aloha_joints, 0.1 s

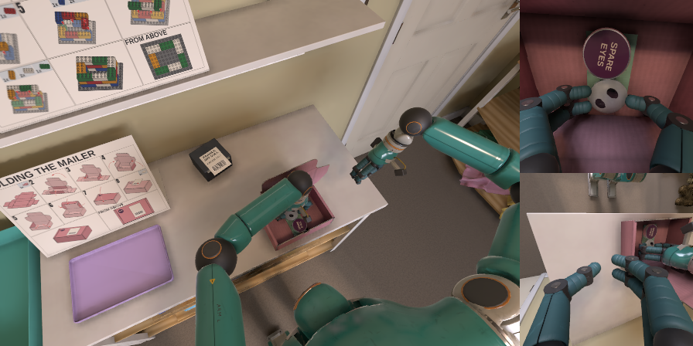R joints 48 82 -32 105 105 -85 -58, 420 -320 160, -2 34 -94, -2 94 35, 15, tips 0 -17 146, 12 15 146, -12 15 146. L joints 84 9 -73 67 73 -84 -14, 447 -100 12, 0 0 -100, -3 100 0, 43, tips 0 33 131, 12 -27 131, -12 -26 131. Torso joints 474. Base. Camera 185 129 891, 45 -19 -87, -41 -91 -1
[1.472, 0.164, -1.279, 1.175, 1.268, -1.474, -0.249, 0.34, 0.000, 0.033, 0.131, 0.012, -0.027, 0.131, -0.012, -0.026, 0.131, 0.846, 1.427, -0.551, 1.830, 1.833, -1.480, -1.020, 0.12, 0.000, -0.017, 0.146, 0.012, 0.015, 0.146, -0.012, 0.015, 0.146, 0.474, 0.000, 0.000, 0.000]

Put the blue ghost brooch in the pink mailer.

[1.472, 0.164, -1.279, 1.175, 1.268, -1.474, -0.250, 0.22, 0.000, 0.030, 0.130, 0.012, -0.023, 0.129, -0.012, -0.024, 0.130, 0.847, 1.427, -0.552, 1.829, 1.833, -1.480, -1.020, 0.12, 0.000, -0.017, 0.146, 0.012, 0.015, 0.147, -0.012, 0.016, 0.147, 0.474, 0.000, 0.000, 0.000]
